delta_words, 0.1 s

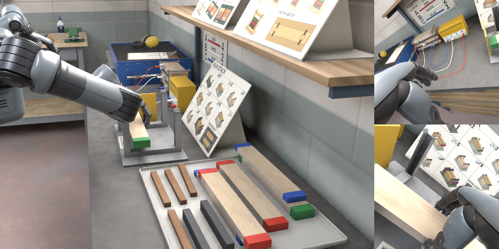R -201 540 1435, -1 100 1, 97 1 26, 51, tips 17 13 124, 27 81 125, 6 81 125, -16 81 121. L -586 349 1636, 0 100 0, -67 0 -74, 96, tips 17 13 122, 29 -106 123, 6 -107 125, -18 -107 121. Camera 625, 0 36 93, 100 0 0

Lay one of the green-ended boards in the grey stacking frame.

R left 1 down 24 away 2 tipaway 0 close 14t504542487i498475495m500486497r500494499 L right 0
